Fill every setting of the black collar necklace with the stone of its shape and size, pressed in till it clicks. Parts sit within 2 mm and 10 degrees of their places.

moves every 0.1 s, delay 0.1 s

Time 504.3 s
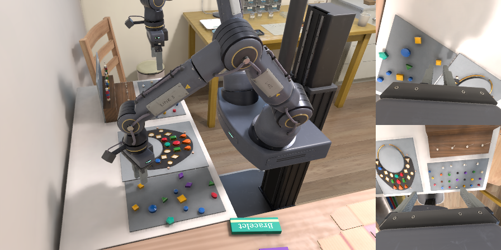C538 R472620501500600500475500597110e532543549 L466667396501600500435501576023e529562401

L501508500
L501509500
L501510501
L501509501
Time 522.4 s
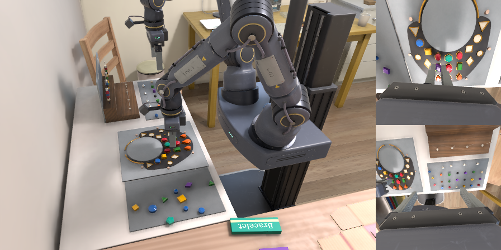C538 R472620501500600500475500597110e532543548 L487666443501600499506501600014e533554415

L491507541501523500500
L495508525500514500500
L498508511500506501500
L500507503
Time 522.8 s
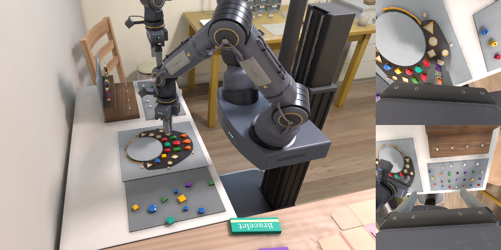C538 R472620501500600500475500597110e532543548 L483669458501600499534501594014e527557420

L501505500
hold
hold
hold
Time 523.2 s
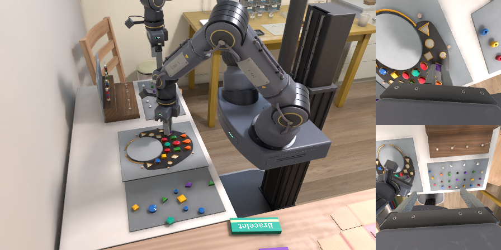C538 R472620501500600500475500597110e532543548 L483671459500600500535500594014e525558421

L501501500
L501502499500501500500
L501502499
L501503500
L501505500
